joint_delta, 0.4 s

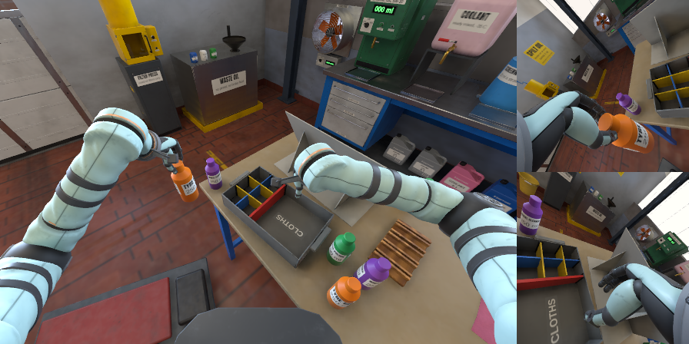R joints 55 43 -53 123 78 -125 125, 439 -109 1073, 1 1 -100, 99 -12 1, 45, tips 12 11 105, 18 68 106, 3 68 106. L joints 37 41 -14 124 83 -131 87, 463 223 1132, 4 0 -100, -100 3 -4, 21, tips 13 -23 105, 17 -59 105, 4 -55 105. Torso joints 371. Base. Head 0 45. Camera 87 1 1503, 69 0 -72, 0 -100 0

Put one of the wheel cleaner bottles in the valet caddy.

R409628585602477661259501t500500500i500500500m500500500 L536458463464463517476485t502478493i499519494m500503499 T499 B500500500
